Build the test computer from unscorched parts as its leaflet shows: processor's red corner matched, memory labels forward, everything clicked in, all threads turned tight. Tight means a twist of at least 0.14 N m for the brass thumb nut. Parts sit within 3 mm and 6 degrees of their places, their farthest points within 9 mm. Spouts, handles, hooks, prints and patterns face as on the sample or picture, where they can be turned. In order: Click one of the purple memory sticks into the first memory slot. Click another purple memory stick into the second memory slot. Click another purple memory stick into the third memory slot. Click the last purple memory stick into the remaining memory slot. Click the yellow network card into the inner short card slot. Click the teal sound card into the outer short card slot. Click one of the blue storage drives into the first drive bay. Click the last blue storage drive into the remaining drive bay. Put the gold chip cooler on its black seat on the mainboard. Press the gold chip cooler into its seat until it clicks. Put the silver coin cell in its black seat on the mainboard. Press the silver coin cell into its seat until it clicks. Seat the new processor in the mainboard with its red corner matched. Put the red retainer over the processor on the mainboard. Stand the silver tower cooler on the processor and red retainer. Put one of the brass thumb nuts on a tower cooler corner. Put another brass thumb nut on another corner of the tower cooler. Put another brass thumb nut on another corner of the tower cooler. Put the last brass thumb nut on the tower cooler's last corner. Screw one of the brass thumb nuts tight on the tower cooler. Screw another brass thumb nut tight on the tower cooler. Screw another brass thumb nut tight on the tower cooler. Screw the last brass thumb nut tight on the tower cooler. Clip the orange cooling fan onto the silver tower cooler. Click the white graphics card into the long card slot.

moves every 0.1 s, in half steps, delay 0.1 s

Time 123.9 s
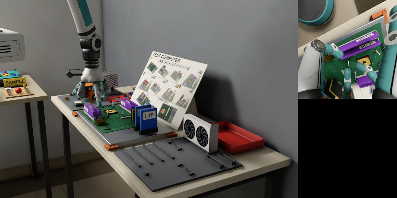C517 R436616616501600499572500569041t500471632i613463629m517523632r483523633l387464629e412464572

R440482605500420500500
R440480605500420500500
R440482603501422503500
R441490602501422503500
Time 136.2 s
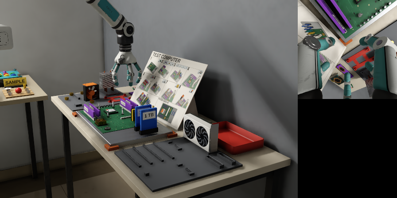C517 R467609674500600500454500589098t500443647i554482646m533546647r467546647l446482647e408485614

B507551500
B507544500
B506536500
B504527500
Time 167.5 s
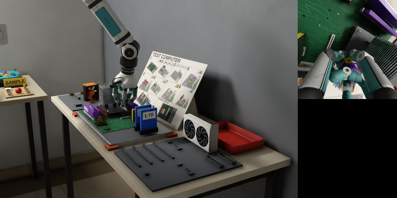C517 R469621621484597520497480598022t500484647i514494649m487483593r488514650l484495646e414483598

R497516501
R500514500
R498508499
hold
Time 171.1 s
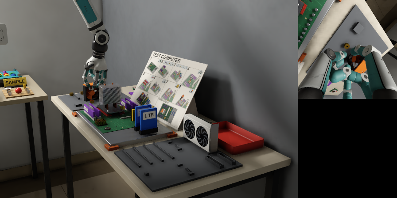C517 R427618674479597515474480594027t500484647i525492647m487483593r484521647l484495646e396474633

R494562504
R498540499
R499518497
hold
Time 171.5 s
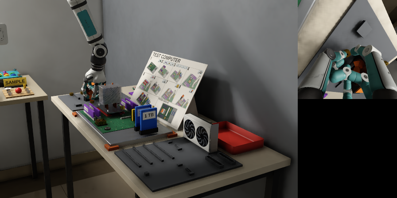C517 R426631676479597516473479594027t500484647i525492647m487483593r484521647l484495646e398482635

hold
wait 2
R501498496
hold
R501498496
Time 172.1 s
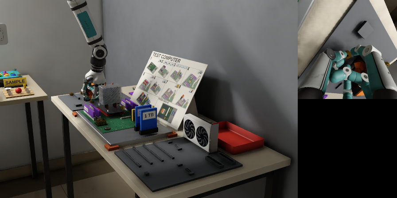C517 R426631676480597516474479594027t500484647i525492647m487483593r484521647l484495646e398482635

hold
hold
hold
R497508497500498500500
R497516497
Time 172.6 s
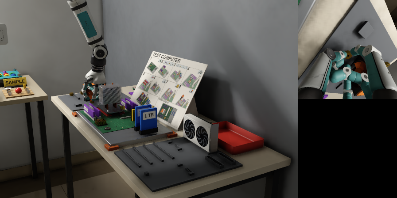C517 R426631676480597516473479594027t500484647i525492647m487483593r484521647l484495646e398483635

R499520497
R501516498
R499510497
hold
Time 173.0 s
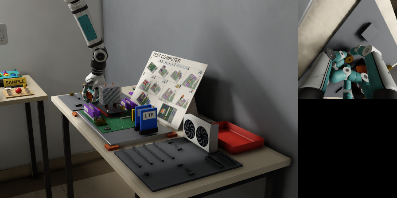C517 R426635675479597515473479594027t500484647i525492647m487483593r484521647l484495646e398486635

hold
Rt500497501i494502500r503495501
hold
Rt500496501r504495500
Ri494502500r504495500l501500501
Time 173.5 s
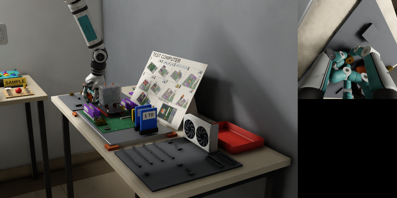C517 R426636675479597515473479594024t500485646i520493647m487483593r487518648l484495646e398486635

Rt500496502i494502500r504495500
Ri494502500r504495500l501499501
Ri495502500r504494499l500499501
Rt500498502i495503500r505493498
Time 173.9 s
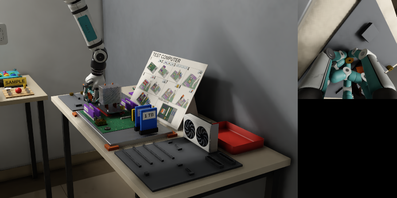C517 R426635676479597516473479594021t500484646i516494648m487483593r489514649l486495647e398486635

Rt500499502i495504499r506493497l498498501
Rt500500501i494505499l497499500
hold
hold
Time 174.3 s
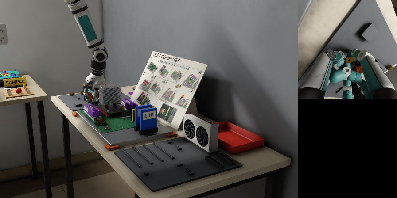C517 R426635675479597516473479594020t500484647i516495650m487483593r490513650l484494647e398486635

R499486497
R499468497
R500438496t500500499l501501500
R501414492
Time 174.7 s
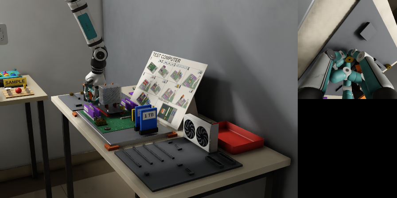C517 R426632675479597516473479594020t500484647i517495651m487483593r490513650l483494647e398483635

R507404483500504500500r506495497
R512404468500508500500i493504497
R523412447499514502500
R530422428499518502500
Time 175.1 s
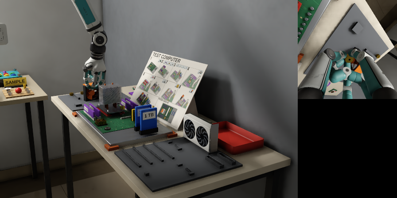C517 R428610670481597517477479595020t500484646i517495651m487483593r490513650l484495647e394462626

R539436410500522500500
R544450399500526500500
R546456393499528502500
R547458392499530502500
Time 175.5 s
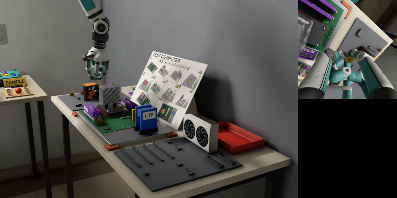C517 R436598653483597520492479597020t500484646i517494651m487483593r490513650l484495647e394453615

R547458392500530500500
R546462393498528499500
R544478399498526499500
R538500408500526500500
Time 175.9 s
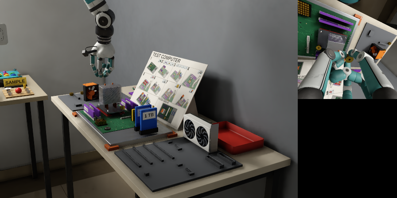C517 R448589627488597523517479596020t500484646i517494651m487483593r490513650l484495647e395447597

R529532432500520500500
R519556456498512499500
R509564478
R501562492
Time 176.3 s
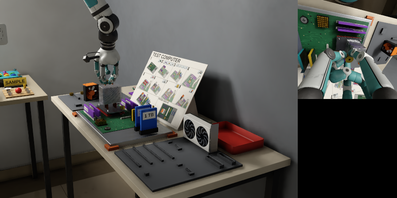C517 R454597613491597525529479593020t500484646i517494651m487483593r490513650l484495647e402454591

R497560497
R498558499
R498558499500502500500
R498556499
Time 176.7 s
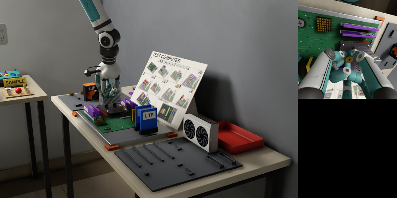C517 R454611613491597524529479593020t500484646i517494651m487483593r490513650l484495647e408464592

R498546499
R498534499
R498518499
hold
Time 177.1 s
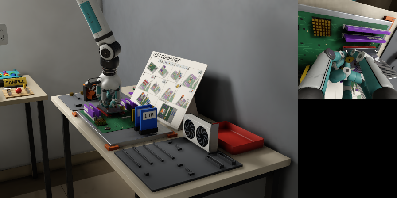C517 R454621613491597524530479593020t500484646i517494651m487483593r490513650l484495647e411471592

hold
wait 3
R497498501
hold
hold
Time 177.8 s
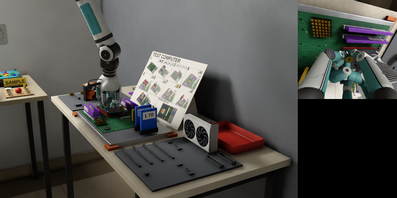C517 R454621613491597524530479593020t500484646i517494651m487483593r490513650l484495647e411471592

hold
R496504499
R496510499501500498500
R496512499
R496512499
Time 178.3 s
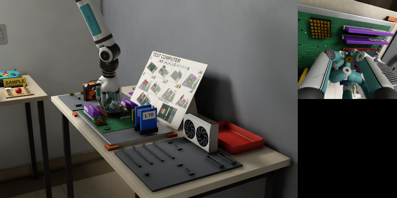C517 R453622613492597524530479593020t500484646i517494651m487483593r490513650l484495647e411472592

R498508499
hold
hold
hold
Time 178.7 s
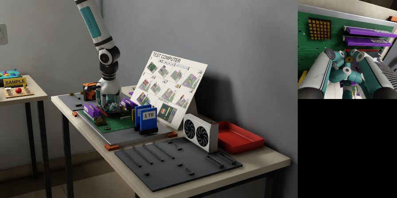C517 R453624613492597525530479593020t500484646i516494651m487483593r490513650l484495647e412473592

Ri506498500r497505500
hold
Rr497505500
Ri506498500r497505500
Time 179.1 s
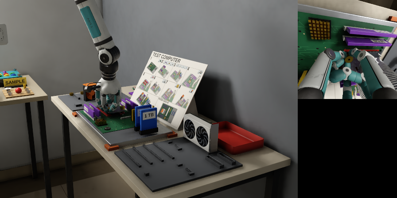C517 R453624613492597525530479593023t500484646i520493651m487483593r488517650l484495647e412473592

Ri506498500r497505500
Ri506498500r496505500
Ri505499499r497504499
hold
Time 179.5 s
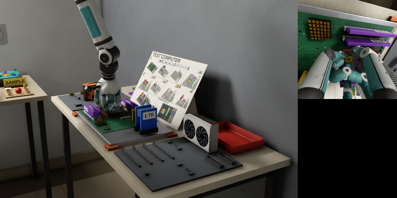C517 R453624613492597525530479593027t500484646i527491651m487483593r484522650l484495647e412473592

Ri501500498r500500498
Ri498500498r501498498
Ri497501498r501498498
Ri497501498
R498496499
R498482499i499500499
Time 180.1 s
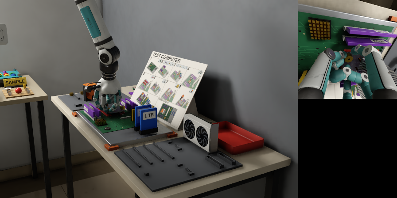C517 R453624613492597525530479593027t500484646i525492647m487483593r484521647l484495647e412473592

R498460499
R498430499
R497402501
R494388504500502500500
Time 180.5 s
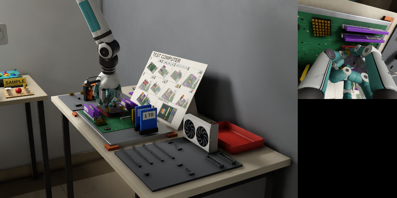C517 R454616613492597525530479593027t500484646i525492647m487483593r484521647l484495647e409466592

R491386512499506502500
R475396536499520502500
R457414561500534500500
R440446582500546500500
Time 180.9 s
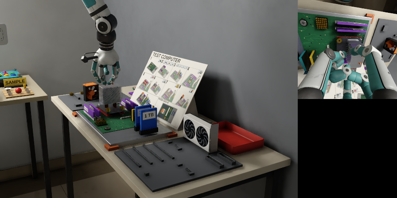C517 R450589618495597525540479589027t500484646i525492647m487483593r484521647l484495647e392443594

R432474598502554501500
R426490607502560501500
R428498603502560501500
R435500589502552501500
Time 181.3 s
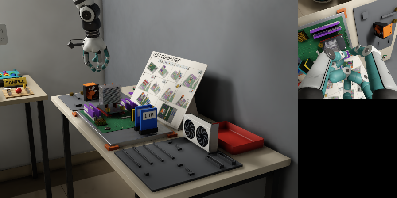C517 R437584638504597525570479569027t500484646i525492647m487483593r484521647l484495647e383437603

R448498574502542501500
R455498566502538501500
R461498556502534501500
R467498545500528500500
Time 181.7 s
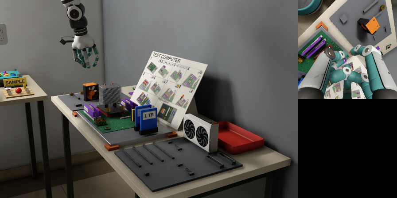C517 R424584657514597522590479538027t500484646i525492647m487483593r484521647l484495647e374435615

R472498539500524500500
R472498539502522501500
R472498539502524501500
R472498539502524501500
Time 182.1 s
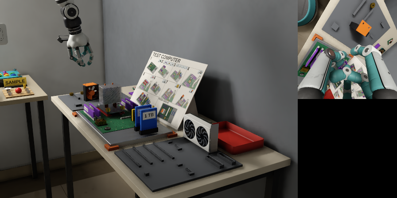C517 R418584666517597520595479523027t500484646i525492647m487483593r484521647l484495647e370435620

R472498539500524500500
R472498539500524500500
R472498539502524501500
R472498539502524501500
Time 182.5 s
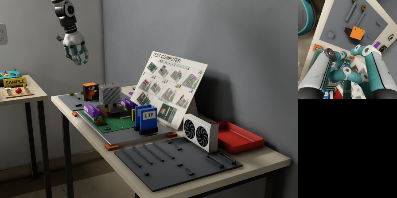C517 R412584676521597516598479503027t500484646i525492647m487483593r484521647l484495647e365436627

R467500545500528500500
R457500561500536500500
R450498573502542501500
R443506581502548501500
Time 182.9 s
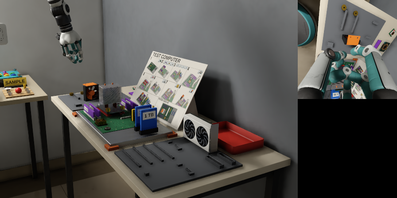C517 R403584689524597510596479480027t500484646i525492647m487483593r484521647l484495647e359439635

R438516587500552500500
R443538581500548500500
R456562564502538501500
R472580539502524501500
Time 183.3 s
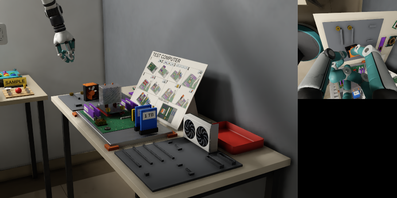C517 R392589705526597502584478450027t500484646i525492647m487483593r484521647l484495647e354447646

R487588516502512501500
R497588503
R499586497
R499586497
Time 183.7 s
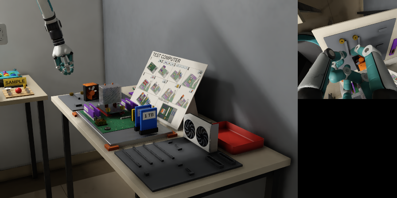C517 R388608711526597499577479440027t500484646i525492647m487483593r484521647l484495647e354463657

R499586497
R499572497
R500552496
R500528496
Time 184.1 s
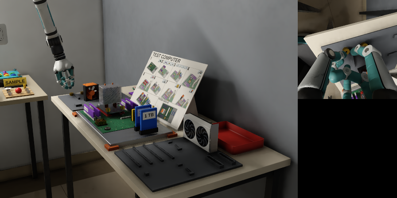C517 R388627711526597499577479440027t500484646i525492647m487483593r484521647l484495647e356478663

R501508498
hold
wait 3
R500498496
hold
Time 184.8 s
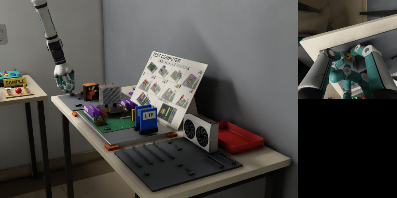C517 R388631711526597499577479440027t500484646i525492647m487483593r484521647l484495647e356481664

R501498496
hold
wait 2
R499506497500502500500
R499514497
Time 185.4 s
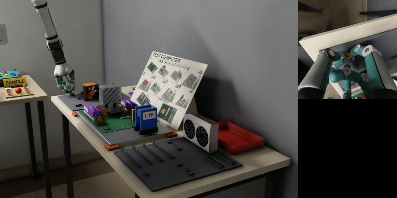C517 R388632711526597499577479440027t500484646i525492647m487483593r484521647l484495647e357482664

R499518497
R499516497
R499508497
hold
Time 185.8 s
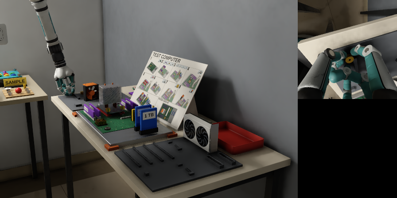C517 R388635711526597499577479440027t500484646i525492647m487483593r484521647l484495647e357485665

Rl501500499
hold
Ri494502500r504495501
hold
Rt500500501l499500501
Ri494502500r504495500
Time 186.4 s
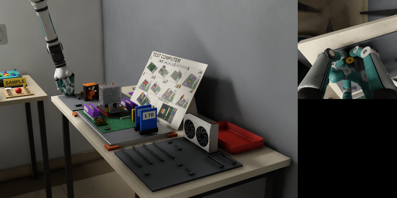C517 R388635711526597499577479440023t500484646i520493647m487483593r488517648l485495646e357485665

Ri494502500r504495500
Rt500499500i494502500r504495500
R501500498r504495500
Rt500499499i495503500r504495499
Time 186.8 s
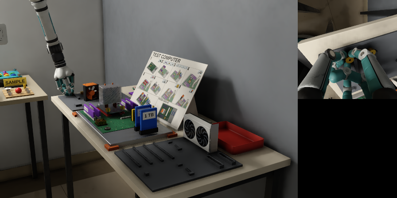C517 R388635711526597499577479440021t500484647i516494648m487483593r489514650l484495647e357485665

Ri495504500r506493497
Ri495505499
Rt500500501i492506497
hold
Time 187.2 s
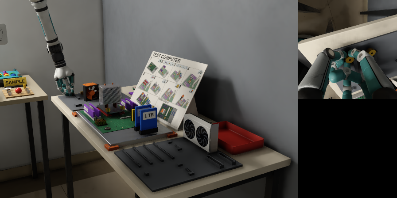C517 R388635711526597499577479440021t500483646i516494650m487483593r489513650l484495647e357485665

hold
R500484496
R500466496
R502438494
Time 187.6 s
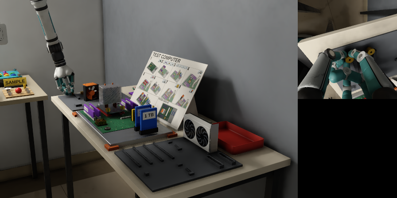C517 R388632711526597499577479440021t500484647i516496650m487483593r488513650l484495647e357482664

R507416488500502500500
R521412469500508500500
R536422447500512500500
R550448427500514500500
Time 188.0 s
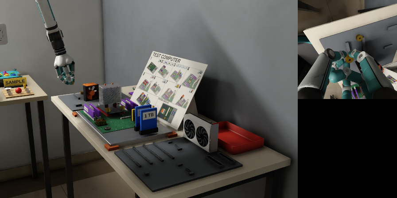C517 R392616706526597498575479437021t500483647i516496650m487483593r488512650l484495647e357469660

R561474410500518500500
R566492401500522500500
R570500398500522500500
R570502398498520499500
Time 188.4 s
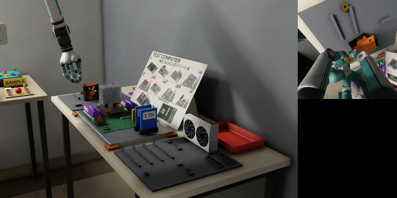C517 R407611683525597495563480425021t500484647i516496650m487483593r488512650l484495647e369459648

R568504398498520499500
R568504398501522498500
R570502398501522498500
R570502398498522499500
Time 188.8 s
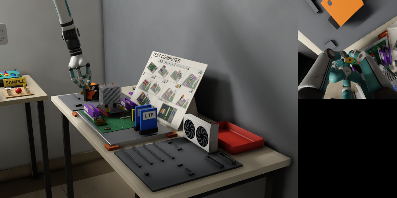C517 R423613661524597491550480416021t500484647i516496650m487483593r488512650l484495647e381458638

R569506400498522499500
R561516410500518500500
R551524423500516500500
R531530454
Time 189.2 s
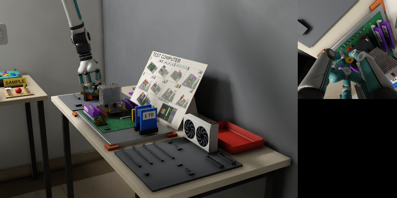C517 R435615643522597488539480410021t500484647i516496650m487483593r488512650l484495647e390459629

R511530483499504497500
R500518496
R498504499
hold
